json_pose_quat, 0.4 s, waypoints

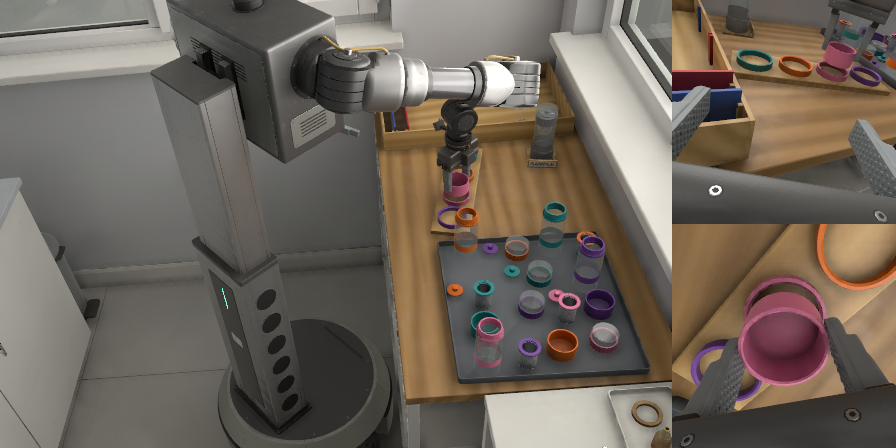R 457 -223 73, 0 0 -100, 100 1 0, 62. L 447 123 113, 38 -91 -17, -92 -39 0, 110. Base. Camera -691 -1180 1305, 45 59 -68, 74 -67 -9
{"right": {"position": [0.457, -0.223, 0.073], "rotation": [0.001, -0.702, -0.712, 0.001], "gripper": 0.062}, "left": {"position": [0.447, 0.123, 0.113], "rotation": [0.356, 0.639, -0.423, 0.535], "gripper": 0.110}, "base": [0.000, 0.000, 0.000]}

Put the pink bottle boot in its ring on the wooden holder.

{"right": {"position": [0.458, -0.223, 0.067], "rotation": [0.000, -0.702, -0.712, 0.001], "gripper": 0.052}, "left": {"position": [0.447, 0.124, 0.112]}, "base": [0.000, 0.000, 0.001]}
